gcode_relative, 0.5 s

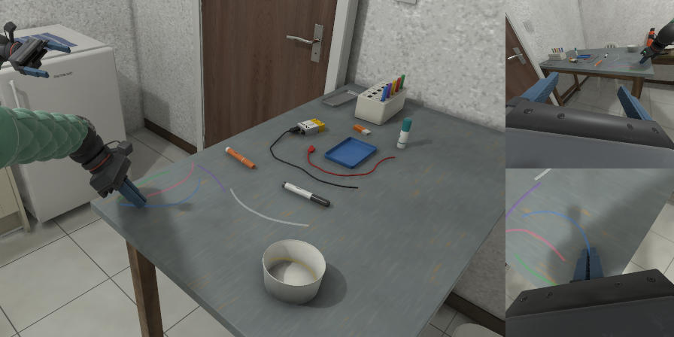R 732 -523 30, 37 -44 -82, -77 -64 0, 3. L 871 49 194, 40 -91 -7, -86 -35 -36, 110. Camera 293 -1208 636, 66 52 -54, 64 -77 4

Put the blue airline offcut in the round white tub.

T1 G91 G1 X13.9 Y-54.9 Z96.1 A1.2 B0.0 C-13.6 S0.0
T2 G91 G1 X-0.5 Y0.4 Z0.4
